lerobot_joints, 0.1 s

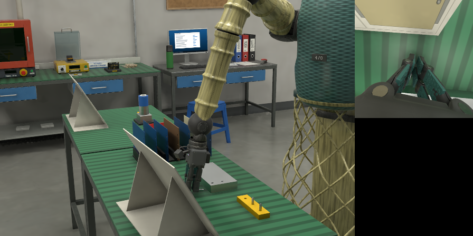R joints 111 -14 -9 99 50 -9 -3, 737 -205 832, 13 -9 -99, -59 -81 0, 7. Torso joints 818. Base. Camera 1854 771 1468, -71 -66 -25, -68 74 -2
{"j1.pos": 110.7, "j2.pos": -13.5, "j3.pos": -8.7, "j4.pos": 98.7, "j5.pos": 50.0, "j6.pos": -8.7, "j7.pos": -2.9, "grip.pos": 6, "t1.pos": 818.1, "forward.pos": 0.0, "left.pos": 0.0, "turn_left.pos": 0.0}

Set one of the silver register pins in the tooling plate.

{"j1.pos": 112.8, "j2.pos": -11.2, "j3.pos": -4.3, "j4.pos": 102.7, "j5.pos": 49.4, "j6.pos": 2.3, "j7.pos": -5.5, "grip.pos": 4, "t1.pos": 818.0, "forward.pos": -0.1, "left.pos": 0.0, "turn_left.pos": 0.0}
